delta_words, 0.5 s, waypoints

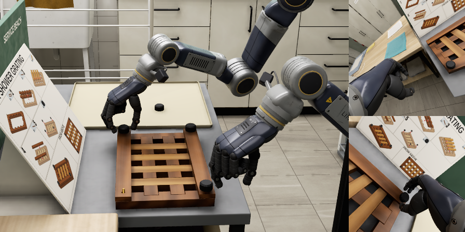R -128 613 1303, 0 100 0, -97 0 -25, 38, tips 15 20 125, 24 73 125, 6 73 125, -10 40 64, -21 39 58. L 122 523 878, 0 100 0, 98 0 22, 25, tips 14 -19 125, 15 -75 126, 7 -44 74, -10 -40 66, -21 -39 60. Base. Camera 1545, 1 41 91, 100 -2 0

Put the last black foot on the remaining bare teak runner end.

R right 18 up 26 away 45 tipaway 0t500500500i500500500m501501500r500500502l500500500 L right 0 tipaway 0 close 1t500499500i500500500m500500500r500500500l501500500 B500500500
